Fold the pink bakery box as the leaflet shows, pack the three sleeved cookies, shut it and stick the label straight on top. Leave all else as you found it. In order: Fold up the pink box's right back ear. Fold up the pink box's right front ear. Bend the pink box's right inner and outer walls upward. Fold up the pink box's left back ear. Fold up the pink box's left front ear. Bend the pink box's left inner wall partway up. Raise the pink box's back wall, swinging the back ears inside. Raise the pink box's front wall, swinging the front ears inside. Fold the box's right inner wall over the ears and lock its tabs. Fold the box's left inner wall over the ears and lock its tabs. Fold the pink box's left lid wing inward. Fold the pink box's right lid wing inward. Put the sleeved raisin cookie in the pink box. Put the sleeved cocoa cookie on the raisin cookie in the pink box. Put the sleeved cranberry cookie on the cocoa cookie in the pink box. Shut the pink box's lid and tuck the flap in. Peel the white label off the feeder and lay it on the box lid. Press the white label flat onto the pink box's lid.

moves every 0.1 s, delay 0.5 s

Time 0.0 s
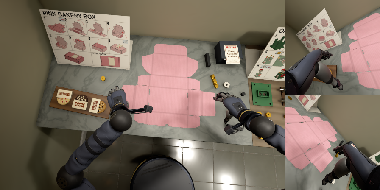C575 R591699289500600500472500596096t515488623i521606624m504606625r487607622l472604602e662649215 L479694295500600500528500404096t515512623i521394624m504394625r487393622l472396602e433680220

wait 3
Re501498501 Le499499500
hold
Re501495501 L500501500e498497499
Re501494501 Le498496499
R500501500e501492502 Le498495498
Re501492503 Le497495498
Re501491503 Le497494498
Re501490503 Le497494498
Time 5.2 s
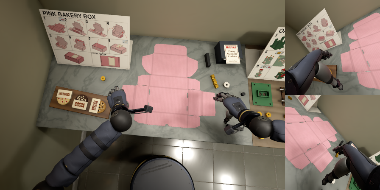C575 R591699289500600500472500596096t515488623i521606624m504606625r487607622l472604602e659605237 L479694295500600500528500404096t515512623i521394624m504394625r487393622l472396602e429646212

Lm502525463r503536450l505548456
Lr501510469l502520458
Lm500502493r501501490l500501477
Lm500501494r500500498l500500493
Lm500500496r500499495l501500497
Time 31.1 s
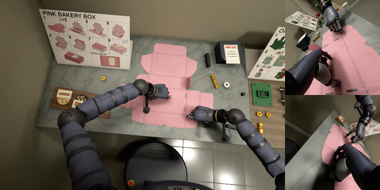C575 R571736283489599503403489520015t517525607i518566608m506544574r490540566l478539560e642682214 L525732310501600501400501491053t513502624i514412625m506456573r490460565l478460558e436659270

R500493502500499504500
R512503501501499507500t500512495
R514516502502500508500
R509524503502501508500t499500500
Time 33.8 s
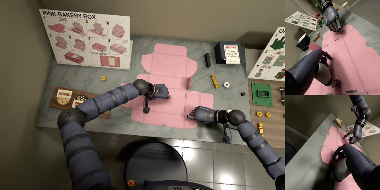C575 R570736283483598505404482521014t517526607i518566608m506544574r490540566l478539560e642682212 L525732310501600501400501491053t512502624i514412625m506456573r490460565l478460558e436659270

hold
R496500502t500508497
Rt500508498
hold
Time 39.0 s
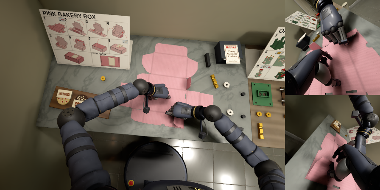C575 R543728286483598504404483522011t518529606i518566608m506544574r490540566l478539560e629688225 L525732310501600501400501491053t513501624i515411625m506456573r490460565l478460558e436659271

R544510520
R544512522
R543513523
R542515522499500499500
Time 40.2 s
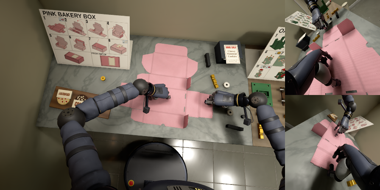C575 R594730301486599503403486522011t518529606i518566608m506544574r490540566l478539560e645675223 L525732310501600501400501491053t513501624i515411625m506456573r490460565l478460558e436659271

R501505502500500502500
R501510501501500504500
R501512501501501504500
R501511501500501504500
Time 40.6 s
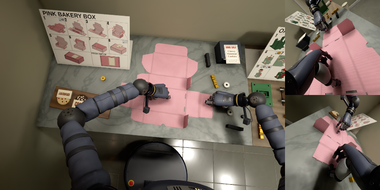C575 R596733301488599503403488522011t518529606i518566608m506544574r490540566l478539560e645675224 L525732310501600501400501491053t513501624i515411625m506456573r490460565l478460558e436659271

R498507502500500502500
R494505502
R491505502
R491503502500500501500t500499501
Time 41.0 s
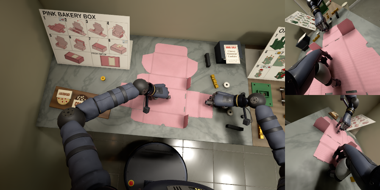C575 R596735301485599504404484522011t518529606i518566608m506544574r490540566l478539560e644676223 L525732310501600501400501491053t513501624i515411625m506456573r490460565l478460558e436659271

R493498502500500504500
R494492501501499507500t500500501
R493487502501499507500
R491483502501500506500t500503499
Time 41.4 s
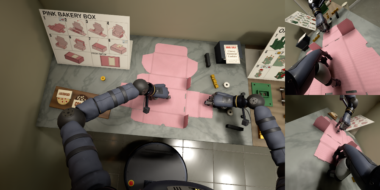C575 R595737302483598504404482522011t517529606i518566608m506544574r490540566l478539560e643678223 L525732310501600501400501491053t513501624i514411625m506456573r490460565l478460558e436659271

R489483502t500504498
R486484502t500506497
R483486503t501507496
R484490503
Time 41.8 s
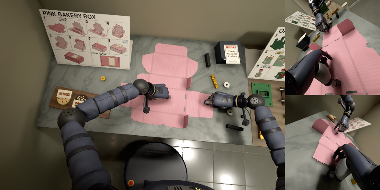C575 R594735302479598505405478522014t517526608i518566608m506544574r490540566l478539560e643678223 L525732310501600501400501491053t513502624i515412625m506456573r490460565l478460558e436659270

R498500501t501508497
R513512499499499499500t501508497
R517526499499500498500
R515534499499500498500t500499501
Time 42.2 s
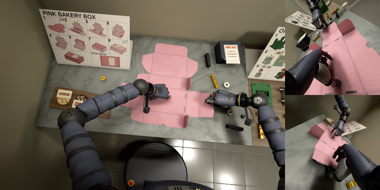C575 R591727302474596507406473522016t517524608i518566608m506544574r490540566l478539560e644677222 L525732310501600501400501491053t513502624i514412625m506456573r490460565l478460558e436659270

R508525499t500496503
hold
hold
R501501501t500498501
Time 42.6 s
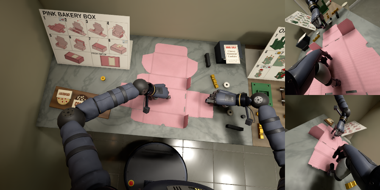C575 R593728302475597506406474521008t518532604i518566608m506544574r490540566l478539560e645677222 L524732310501600501400501491053t513501624i515411625m506456573r490460565l478460558e436659271

R500502501
R496503502t499498501
R492503503500500501500
R492497503501500507500
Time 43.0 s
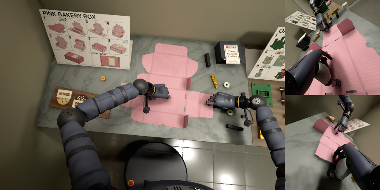C575 R595736301476597505405476522011t518530606i518566608m506544574r490540566l478539560e643679222 L524732310501600501400501491053t513501624i515411625m506456573r490460565l478460558e436659270

R494488503503500513500
R492478503503500514500t500501499e501501496
R487471503503500512500
R481467504502500508500t500502499
R476466505t500502499
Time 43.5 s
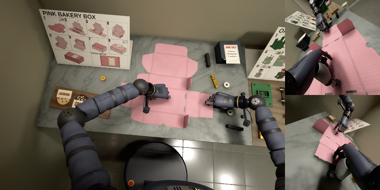C575 R594736301476597506406475522013t517527607i518566608m506544574r490540566l478539560e642679222 L525732310501600501400501491053t513501624i515411625m506456573r490460565l478460558e436659271

R472467506t501502499
R471470506t501503499
R467476507499500497500
R464480507498500493500t500502500
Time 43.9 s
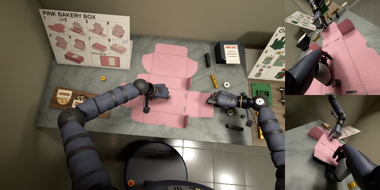C575 R591727302460591510411459520014t517527607i518566608m506544574r490540566l478539560e642679220 L525732310501600501400501491053t513502624i514411625m506456573r490460565l478460558e436659271

R461485508498500491500
R459490508498500491500
R458496508497500491500
R462497507497500491500t499497500i499504499m500499500
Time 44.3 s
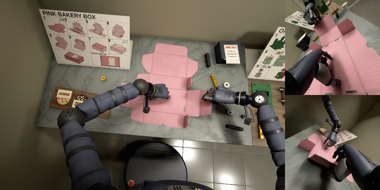C575 R580713304457590510412456520012t517528606i518566608m506544574r490540566l478539560e643678222 L525732310501600501400501491053t513501624i515411625m506456573r490460565l478460558e436659271

R484485504498500494500t498487502i498512499
R504475501499501496500t498480510i498520512 L498510498
R499493499497504491500t497472516i498522518 L498505498t502499500i500496500l500500501
R482519499495506484500t495475513 L497498499t502496500i500500498m500500501r500500501
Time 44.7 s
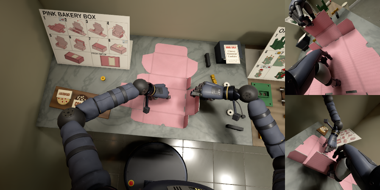C575 R564706306469595508408468521012t517528606i518566608m506544574r490540566l478539560e639677232 L525732310501600501400501491053t513501624i515411625m506456573r490460565l478460558e436659271

R475533500496505485500t498484506i500506505 L492492505499501500500t502493496i501510485e495492501
R479535501498504489500t502497502 L486487512500501499500t500489489i501513483m500500501e493490501
R487535500499502495500t505503501 L484490514500502498500t500488483i501510486e493494499
R493534500t504505501 L485494514500502498500t501490486i502510495
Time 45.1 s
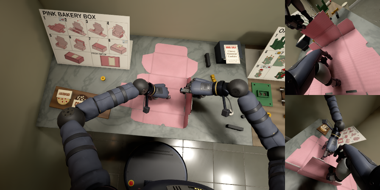C575 R556700307479598505405478522030t516516610i516578612m506543574r490540566l478539560e636675240 L524732310501600501400501491052t513501624i515410625m506456573r490460565l478460558e436659271

R497533501500500500500t502506501 L485497515500503498500t501489492i501510499
R497536501t501509502 L484498515500503498500t501490498i501505500
R497532501t501510502l501500500 L483499516500502498500t501490500i501505500
R501537498t499513502 L483499516500502498500t500495498i501508497m500500499r500500499l501500499
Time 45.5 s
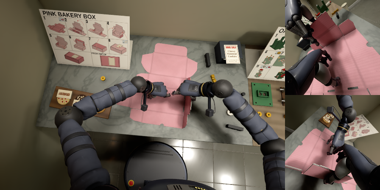C575 R549711307499600500405499530062t513491623i515593625m506543574r490540566l478539560e628676246 L521729312501600500400501492038t516492620i515421613m506456574r490460566l478460559e434657271

R505543497t499516502 L484500517499503498500t500504500i500503500m500500501r500500501l501501501
R508547496t498519502 L485500519499503498500t500501500m500500501
R503503505499500500500t496519503i500503500 L506503502499499501500t500499501m500500501r500500501
Rt495521503 L514504496t501496500
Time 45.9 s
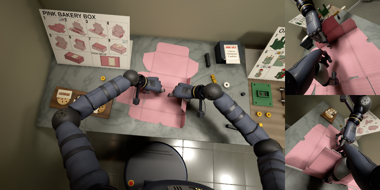C575 R546721308500600502405500530063t517491623i515593626m506543574r490540566l478539560e624679246 L515727318504600500400504496019t517478606i517431608m506456574r490460566l478460559e433656270

Rt495517502 Lt500493497i501507497m500500498r500500498l500499499
R503506497499502507500t497508500 L500498501501500500500t501484493i503516492m500500497r500500497l500500497
Rt497507500 Lt503477489i505521487m500500497r500500497
R500507498t498506500 L498501500t503481491i503514491m500500497r500500497l501500497
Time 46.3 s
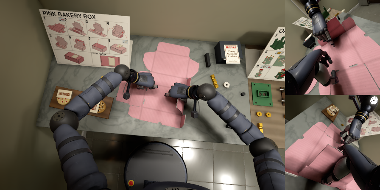C575 R543724309506600506404504529065t519488623i515593626m506543574r490541566l479539560e620679248 L506726323508600500400508500015t517476606i518435607m506457574r490460566l479461560e432657269

R500506500t499505501 L499501502t502488495i501508497m500500497r500500497l501499497
R501505500 Lt502488494i502508496m500500497r500500497
R502504499t499506501 Li501509494m500500497r500500497l500500498
R502503499t500506501 Lt502490492m500500497r500500497l500500498
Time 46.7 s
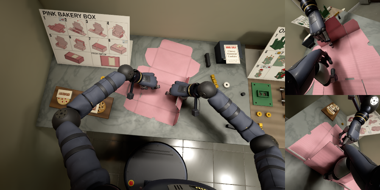C575 R544722311507600506404505528054t515501625i515596626m506543574r490541566l479539560e621679249 L510727322506600500400506498002t517466604i519442604m506457573r490460565l479461559e432657269

R501503499 Lm500500497l500500498
R501502499t500504501 Lm500500497r500499498l500499498
R501501499t500504500 Li501509494
R501500499t500503500 Lm500499498l500499499
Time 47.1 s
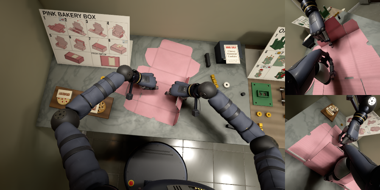C575 R544722310506600505404504529056t514499625i515596626m506543574r490541566l479539560e621679248 L510727322506600500400506498000t518458603i520446603m506456569r490460561l479460555e432657269

Rt501502500 Lt499512504i498490505m500500507r499500505l500501505
R501501500t501501500 Lt499513503i498487505r500500506
Lt499512504r500500505
Rt501500500 Lt500507502m500500505r500501503l500500502
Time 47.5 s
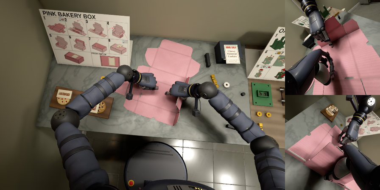C575 R544722310505600505404504529055t514500625i515596626m506543574r490541566l479539560e621679248 L510727322506600500400506498000t519458602i521447603m506456565r490460558l479460552e432657269

Rt501499500i500501500 L501503500500501501500r500500502l500500502
Rt501498500 L504511498500504503500t500501501i500501500r500500502
Rt501498500 L507518497500507505500i500501500l500500502
Rt500498500 L507520498500507504500
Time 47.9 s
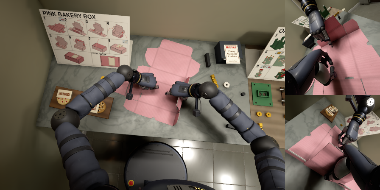C575 R544721310505600505404503529055t514500625i515596626m506543574r490541566l479539560e621679248 L510727322506600500400506498000t518462603i519443605m506457568r490460560l479460555e432657269

L505518499500504503500l501500501
Rt500499500 L502515499
R501499500 L501512499
R502488499 L500507500
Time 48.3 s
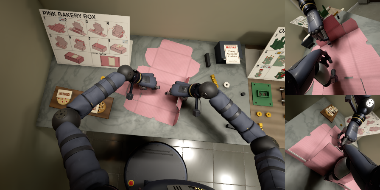C575 R544721310505600505404503529057t515499625i515597625m506543574r490541566l479539560e621679248 L510728322504600500400504501012t518472606i518434608m506457574r490460565l478461558e433657270

R503476500 L500506499
R504469500 Li499499501
R505467499t500503500i500497500
R507464499t500512502i501488502m500500499r500500498l500500499
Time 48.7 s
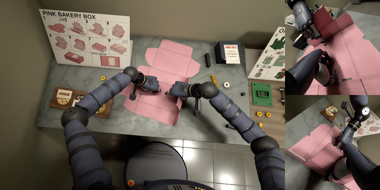C575 R544721310504600505404503529059t515496624i515598625m506543574r490541566l479539560e621679248 L512736321500600500400500507011t517472607i518435608m506457574r490460566l479461560e439661271

R509462498t501529500i502472501m500500497r500500497l500500497
R509461496t502541496i503460496r500500497 Li499498502
R508466495t502530496i502472496m500500497r500500497l501500497
R504480497t499474499i498526499m500500502r500500502l500500502
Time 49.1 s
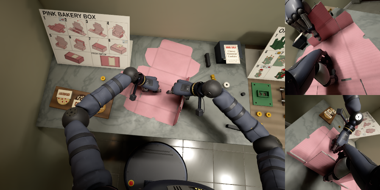C575 R545713310504600505404503529059t515496624i515598625m506543574r490541566l479539560e623676249 L512737321500600500400500507011t517472606i518435607m506457574r490460566l479461560e439661271

R501494500t498464501r500500502l500500502
R500500502
Rt500490499m500500502r500500501l500500501 Lt500501501
Rm500500501r500500501 Li499497503
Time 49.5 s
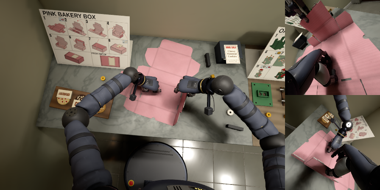C575 R548697308504600505404502529018t516523625i517569626m506543572r490540564l479539557e627671252 L512737321500600500400500507011t517471606i518435607m506457574r490460566l479461560e439661271

R500501501
R499501501
hold
Li499496503
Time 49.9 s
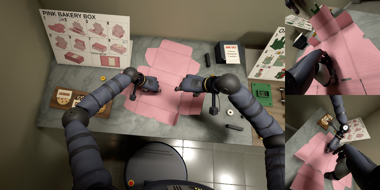C575 R549691307504600505404503529052t515502625i515593626m506543573r490540565l478539559e628669253 L512737321500600500400500507010t517471606i518435607m506457574r490460566l479461560e439661271

R500500501
hold
Lt501501501
R492509495499502500500t500504500i501497500l501500500 Li499495503
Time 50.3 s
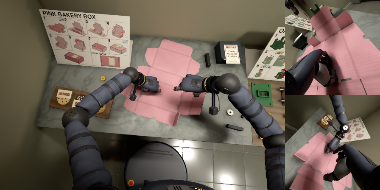C575 R549691307504600505404503529055t515499624i515594625m506543574r490540566l478539559e628669253 L512737321500600500400500507011t517472606i518435607m506457574r490460566l479461560e439661271

R480523487498506501500t500510501i501490501m500500498r500500498l501500498
R471533481497508502500t500505501i500495501m500500499r500500499l501500500 L499504500
R469534480497509503500t500497500i500503500m500500501r500500501 L499501500i498495504
R471536481498508502500m500500501l500500501 L500498500i498495504
R476539481498506501500i500504499 L500495500e498494502
R482543482499504501500 L500494500t499500500
R489547483 L500493500t499499499i500500499
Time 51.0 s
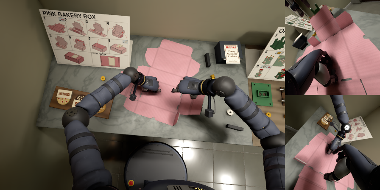C575 R545696304504600503406503533049t515503625i515590626m506543574r490540565l479539559e626672252 L512737321500600500400500507011t517472606i518435607m506457574r490460566l479461560e439661271

R496543486 L499492500i501503497
R501533490 L498492501500500499500i501504497
R507520493500499500500 L496493503500500498500
R512509494500497500500 L494494504500499497500
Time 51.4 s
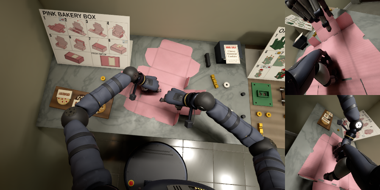C575 R533711296501600499410502543053t515500625i515593626m506543574r490540566l479539559e620682246 L512735321500600500400500507013t518472607i517431611m506457574r490460566l479461560e439660271

R516503494500495500500 L492494505499498496500
R518501494500494500500 L491495506499498496500
R518500494500494500500 L490495507500498496500
R518499494500495500500 L490495507500498496500
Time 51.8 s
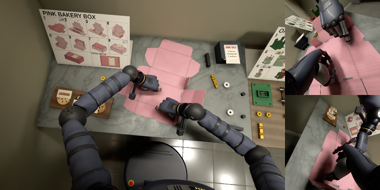C575 R530727290501600498411501545053t515500625i515593625m506543574r490540566l479539559e618687238 L512733321500600500400500507012t517472606i517432609m506457574r490460566l479461560e437658272

R518499493500495500500 L490495506500498495500
R518500493500494500500 L489495506500497495500
R518501493500494500500 L489495507500497495500
R517500494500494500500 L490495507500498496500
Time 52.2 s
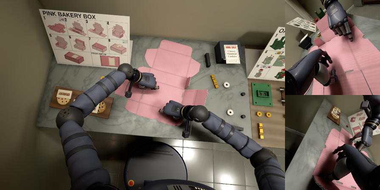C575 R536731287501600499408501539053t515500625i515593625m506543574r490540566l479539559e624686235 L509730323506600499400506505011t517472606i517434608m506457574r490460566l479461560e435658270

R513500496499496500500 L493497505500499497500
hold
hold
R500500499
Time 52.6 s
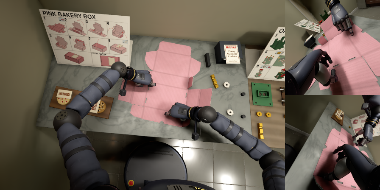C575 R544731284501600499405501531053t515500625i515593625m506543574r490540566l479539559e631683233 L504728326513599500401513502011t517472606i517434608m506457574r490460566l479461560e433659268

hold
L500499500
hold
hold
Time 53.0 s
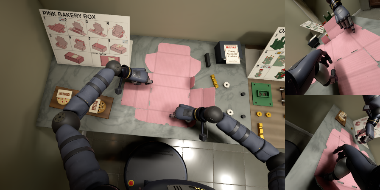C575 R549731283501600499403501525053t515500625i515593625m506543574r490540566l479539559e635680231 L502726328517599500401517500011t517472606i517434608m506457574r490460566l479461560e432659267

R500500499
hold
hold
R500499501 L500500500
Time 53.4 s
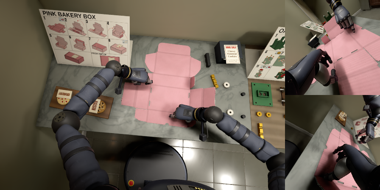C575 R549731282501600498403501526053t515500625i515593625m506543574r490540566l479539559e636680231 L502726328517599500401517500011t517472606i517434608m506457574r490460566l479461560e432659267

R497496510 L499502505
R496492521 L499503511500501499500
R499493533500501501500 L499504514500502499500
R503496540501502501500 L499504513499503500500
R505498541501503501500 L499504511
R505499538501503501500 L499505509500501500500
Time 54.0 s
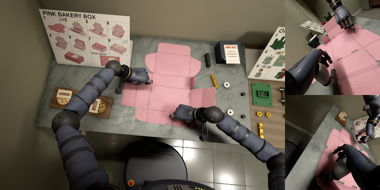C575 R549731283501600498403501526053t515500625i515593625m506543574r490540566l479539559e636680231 L501726329517599500401517500011t517472606i517434608m506457574r490460566l479461560e432659267

R503505525 L498507506501501500500
R501511512 L497508504
R501515504500500500500 L496510502
R501515502 L497509501
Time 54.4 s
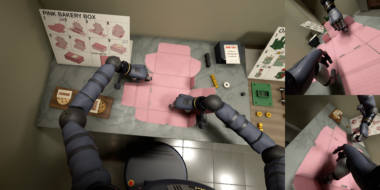C575 R549729297500600499404500527053t515500625i515593625m506543574r490540566l479539559e631679239 L501728334518598499402518503011t517472606i517434608m506457574r490460566l479461560e437660270

R501512500 L499506501
Rt499503500
hold
Rt499504500
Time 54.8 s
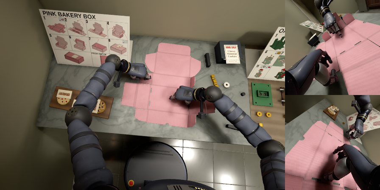C575 R550731307499600499404500529053t515500625i515593625m506543574r490540566l479539559e627678244 L500731337518598499402518504011t517472606i517434608m506457574r490460566l479461560e442661272

Rt498505500
Ri499501500
Rt497506501 L500501503
L500501504
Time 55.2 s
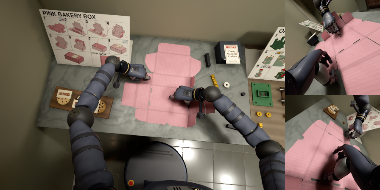C575 R550732307499600500404499529056t516498624i515593625m506543574r490540566l479539559e626679244 L499733336518598499402518504011t517472606i517434608m506457574r490460566l479461560e444662273

Rt498506501
Rt498507501
hold
Rt497507501
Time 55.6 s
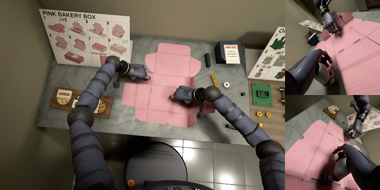C575 R550732307499600499404499529056t516498624i515593625m506543574r490540566l479539559e626679244 L499733336518598499402518504011t517472606i517434608m506457574r490460566l479461560e444662273

Rt497508501 L500504502
L500508502
L501511502
Rt497509501 L501511503
L502509502
Ri500499500 L505506501e504499503
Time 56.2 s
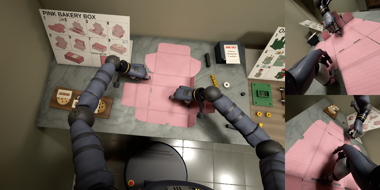C575 R550732307499600499404499530055t516498624i515594625m506543574r490540566l479539559e626679244 L499733337518598500402518504011t517472606i517434608m506457574r490460566l479461560e444662273

Rt497509500 L508504501e503499503
Rt497509500i500499501 L509504501
Rt497510500 L508501501499500498500t501499501
L507495501499501495500
